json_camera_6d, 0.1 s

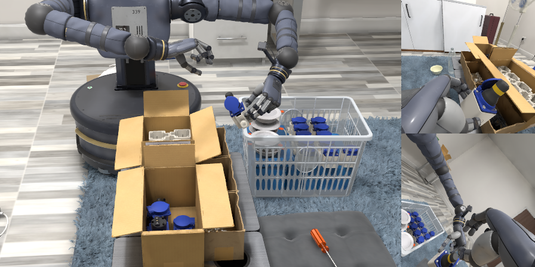R 8 -208 1663, 66 63 41, 66 -74 8, 30, tips 15 24 124, 24 69 125, 6 69 125, -10 40 66, -22 39 60. L 150 -73 1709, -69 68 26, -13 -47 87, 46, tips 17 -17 124, 24 -78 125, 7 -78 125, -10 -43 56, -22 -42 51. Camera 1254, 1 -86 -51
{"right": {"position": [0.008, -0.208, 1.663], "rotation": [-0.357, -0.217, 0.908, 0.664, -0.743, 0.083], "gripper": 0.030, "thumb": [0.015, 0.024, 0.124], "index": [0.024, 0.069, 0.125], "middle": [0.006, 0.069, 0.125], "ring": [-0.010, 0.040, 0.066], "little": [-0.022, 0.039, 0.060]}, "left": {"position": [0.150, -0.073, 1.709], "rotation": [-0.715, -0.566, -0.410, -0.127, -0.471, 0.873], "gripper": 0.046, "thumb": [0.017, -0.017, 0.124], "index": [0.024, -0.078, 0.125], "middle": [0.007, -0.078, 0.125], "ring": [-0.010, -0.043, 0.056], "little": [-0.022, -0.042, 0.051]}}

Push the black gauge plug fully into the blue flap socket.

{"right": {"position": [0.003, -0.212, 1.660], "rotation": [-0.359, -0.217, 0.908, 0.663, -0.743, 0.085], "gripper": 0.030, "thumb": [0.015, 0.024, 0.124], "index": [0.024, 0.069, 0.125], "middle": [0.006, 0.069, 0.125], "ring": [-0.010, 0.040, 0.066], "little": [-0.021, 0.039, 0.059]}, "left": {"position": [0.151, -0.064, 1.707], "rotation": [-0.693, -0.590, -0.415, -0.129, -0.465, 0.876], "gripper": 0.031, "thumb": [0.022, -0.067, 0.103], "index": [0.022, -0.055, 0.120], "middle": [0.005, -0.052, 0.116], "ring": [-0.010, -0.043, 0.056], "little": [-0.022, -0.042, 0.051]}}
